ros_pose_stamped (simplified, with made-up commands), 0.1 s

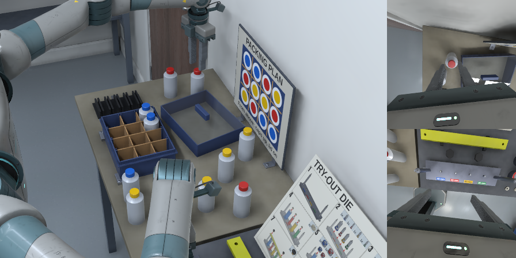R 417 -315 216, 0 0 -100, 0 -100 0, 128. L 744 539 137, 0 0 -100, 34 -94 0, 42. Base. Camera 210 -1056 1228, 24 73 -64, 95 -30 1
right_pose: {position: {x: 0.4167, y: -0.3146, z: 0.2161}, orientation: {x: -1.000, y: 0.000, z: 0.001, w: 0.000}}
right_gripper: {position: 0.1280}
left_pose: {position: {x: 0.7440, y: 0.5386, z: 0.1374}, orientation: {x: -0.985, y: -0.172, z: 0.000, w: 0.001}}
left_gripper: {position: 0.0417}
base: {forward: 0.0000, left: 0.0000, turn_left: 0.000}

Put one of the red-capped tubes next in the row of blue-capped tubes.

right_pose: {position: {x: 0.4170, y: -0.3144, z: 0.2159}, orientation: {x: -1.000, y: 0.000, z: 0.001, w: 0.000}}
left_pose: {position: {x: 0.7447, y: 0.5386, z: 0.1302}, orientation: {x: -0.985, y: -0.172, z: 0.000, w: 0.001}}
base: {forward: 0.0000, left: 0.0001, turn_left: 0.000}
